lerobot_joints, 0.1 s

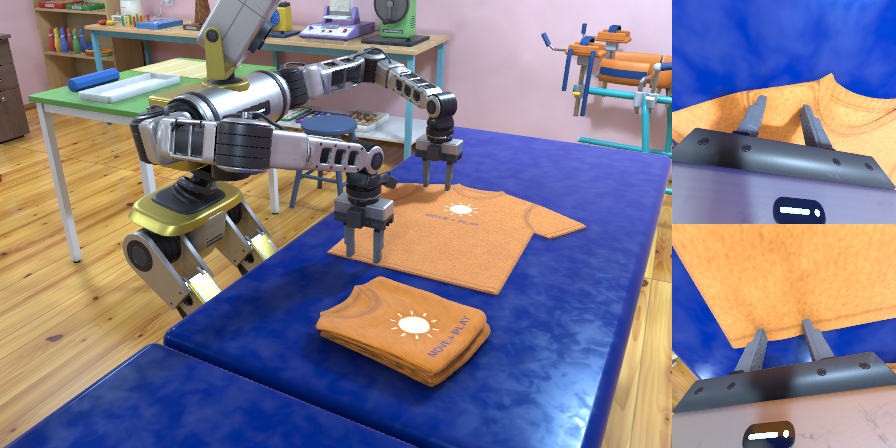R joints 102 21 -111 103 -83 71 -13, 404 -45 15, 1 0 -100, 100 3 1, 51. L joints 104 77 -114 106 90 -79 -60, 393 388 14, 1 0 -100, 100 2 1, 48. Torso joints 230. Base. Camera 922 -1038 615, -46 78 -43, 87 50 -1
{"right_j1.pos": 101.5, "right_j2.pos": 20.8, "right_j3.pos": -110.9, "right_j4.pos": 102.7, "right_j5.pos": -83.0, "right_j6.pos": 71.2, "right_j7.pos": -12.8, "right_grip.pos": 46, "left_j1.pos": 103.9, "left_j2.pos": 76.9, "left_j3.pos": -113.6, "left_j4.pos": 106.4, "left_j5.pos": 90.1, "left_j6.pos": -79.2, "left_j7.pos": -59.9, "left_grip.pos": 44, "t1.pos": 230.1, "forward.pos": 0.0, "left.pos": 0.0, "turn_left.pos": 0.0}

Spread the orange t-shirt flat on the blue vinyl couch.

{"right_j1.pos": 101.3, "right_j2.pos": 20.7, "right_j3.pos": -111.1, "right_j4.pos": 102.7, "right_j5.pos": -83.3, "right_j6.pos": 71.0, "right_j7.pos": -12.7, "right_grip.pos": 43, "left_j1.pos": 103.7, "left_j2.pos": 77.0, "left_j3.pos": -113.7, "left_j4.pos": 106.3, "left_j5.pos": 90.3, "left_j6.pos": -78.8, "left_j7.pos": -60.1, "left_grip.pos": 41, "t1.pos": 229.3, "forward.pos": 0.0, "left.pos": 0.0, "turn_left.pos": 0.0}
